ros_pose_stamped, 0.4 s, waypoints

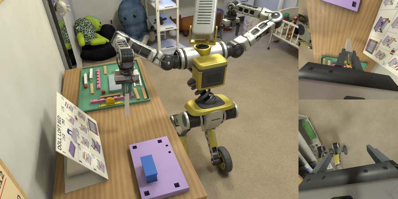R 320 -338 220, 0 0 -100, 0 -100 0, 110. L -188 499 250, 6 12 -99, -1 99 12, 19. Base. Camera -1154 568 913, 79 -15 -60, -24 -97 -8
right_pose: {position: {x: 0.3203, y: -0.3382, z: 0.2205}, orientation: {x: 1.000, y: -0.001, z: 0.000, w: 0.000}}
right_gripper: {position: 0.1100}
left_pose: {position: {x: -0.1876, y: 0.4987, z: 0.2498}, orientation: {x: -0.002, y: 0.998, z: 0.059, w: 0.030}}
left_gripper: {position: 0.0188}
base: {forward: 0.0000, left: 0.0000, turn_left: 0.000}

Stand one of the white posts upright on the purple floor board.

right_pose: {position: {x: 0.3203, y: -0.3383, z: 0.2205}, orientation: {x: 1.000, y: -0.001, z: 0.000, w: 0.000}}
left_pose: {position: {x: -0.1874, y: 0.4988, z: 0.2498}, orientation: {x: -0.002, y: 0.998, z: 0.059, w: 0.030}}
left_gripper: {position: 0.0098}
base: {forward: -0.0217, left: 0.0000, turn_left: 0.000}
